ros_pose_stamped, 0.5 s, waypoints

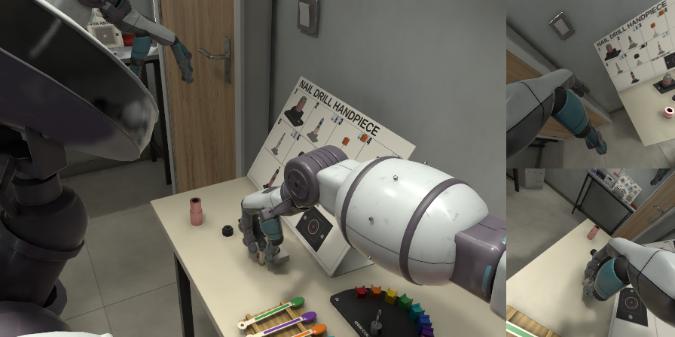R 548 174 46, 1 -1 -100, 0 100 -1, 18, tips 22 39 153, 34 77 154, 9 77 155. L 525 579 278, 0 0 -100, -100 0 0, 119, tips 21 13 152, 30 -130 154, 6 -130 154. Camera 155 -376 628, 48 72 -51, 84 -55 1
right_pose: {position: {x: 0.5480, y: 0.1738, z: 0.0461}, orientation: {x: -0.002, y: 1.000, z: -0.003, w: 0.003}}
right_gripper: {position: 0.0179}
right_thumb: {thumb_x: 0.0216, thumb_y: 0.0386, thumb_z: 0.1534}
right_index: {index_x: 0.0339, index_y: 0.0771, index_z: 0.1543}
right_middle: {middle_x: 0.0092, middle_y: 0.0768, middle_z: 0.1546}
left_pose: {position: {x: 0.5254, y: 0.5787, z: 0.2777}, orientation: {x: -0.707, y: 0.707, z: 0.000, w: 0.000}}
left_gripper: {position: 0.1190}
left_thumb: {thumb_x: 0.0214, thumb_y: 0.0135, thumb_z: 0.1519}
left_index: {index_x: 0.0299, index_y: -0.1296, index_z: 0.1536}
left_middle: {middle_x: 0.0058, middle_y: -0.1301, middle_z: 0.1545}

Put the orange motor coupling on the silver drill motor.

right_pose: {position: {x: 0.5478, y: 0.1738, z: 0.0464}, orientation: {x: -0.002, y: 1.000, z: -0.003, w: 0.004}}
right_gripper: {position: 0.0004}
right_thumb: {thumb_x: 0.0218, thumb_y: 0.0484, thumb_z: 0.1534}
right_index: {index_x: 0.0340, index_y: 0.0687, index_z: 0.1544}
right_middle: {middle_x: 0.0092, middle_y: 0.0664, middle_z: 0.1547}
left_pose: {position: {x: 0.5255, y: 0.5786, z: 0.2777}, orientation: {x: -0.707, y: 0.707, z: 0.000, w: 0.000}}
